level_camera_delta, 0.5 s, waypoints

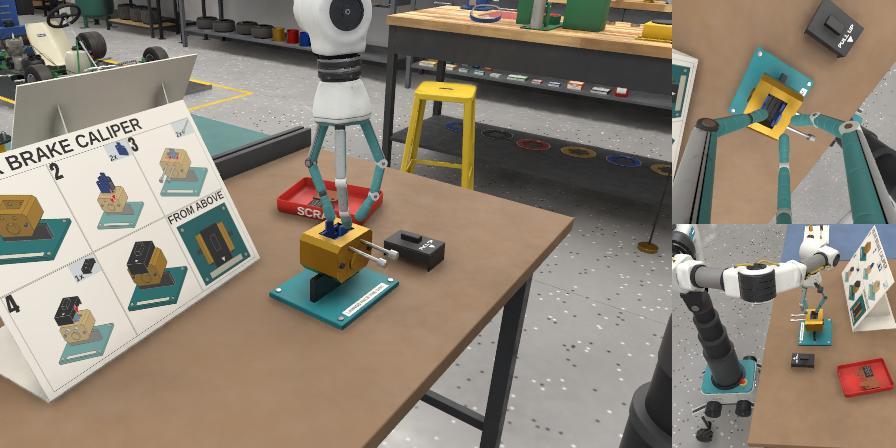R 27 384 806, 8 99 -6, 79 -11 -60, 32, tips 0 -32 203, 15 9 200, -15 9 200. Base. Camera 527, 1 44 90, 100 -2 0

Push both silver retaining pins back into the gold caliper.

R566496449529499539524t500461500i500500500m500500500 B501500500
